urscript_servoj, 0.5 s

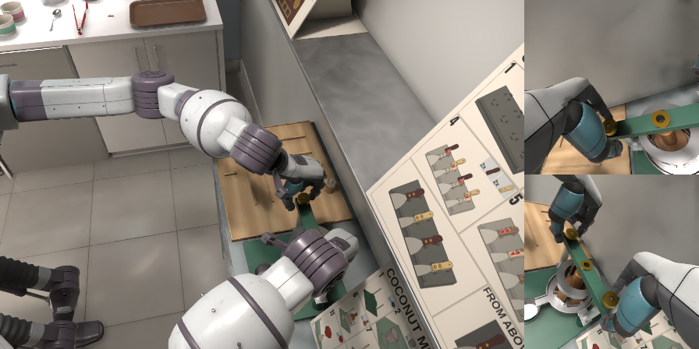R joints 116 54 -76 81 92 -64 -9, 878 -331 220, 0 0 -100, 82 57 1, 24, tips 22 28 153, 22 91 155, 9 55 93. L joints 112 6 -70 76 40 -100 76, 876 -130 218, 1 0 -100, -95 -31 -1, 24, tips 21 -28 153, 22 -91 155, 9 -54 93. Torso joints 418. Base. Camera 632 -706 1027, 16 63 -76, 97 -22 2
servoj([2.0206, 0.9414, -1.3311, 1.4109, 1.6069, -1.1131, -0.1590]) # right
rq_move(203) # right
set_thumb([0.022, 0.028, 0.153]) # right
set_index([0.022, 0.091, 0.155]) # right
set_middle([0.009, 0.055, 0.093]) # right
servoj([1.9479, 0.1039, -1.2217, 1.3196, 0.6925, -1.7424, 1.3195]) # left
rq_move(204) # left
set_thumb([0.021, -0.028, 0.153]) # left
set_index([0.022, -0.091, 0.155]) # left
set_middle([0.009, -0.054, 0.093]) # left
set_torso([0.418])
set_base([0.000, 0.000, 0.0000])

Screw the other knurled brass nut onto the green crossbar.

servoj([2.0155, 0.8955, -1.3112, 1.3027, 1.6155, -1.1280, -0.2255]) # right
rq_move(210) # right
set_index([0.022, 0.086, 0.154]) # right
servoj([1.9610, 0.0407, -1.2190, 1.2039, 0.6761, -1.6974, 1.2826]) # left
rq_move(211) # left
set_thumb([0.021, -0.029, 0.154]) # left
set_index([0.022, -0.086, 0.154]) # left
set_middle([0.009, -0.054, 0.092]) # left
set_base([-0.001, -0.001, -0.0019])
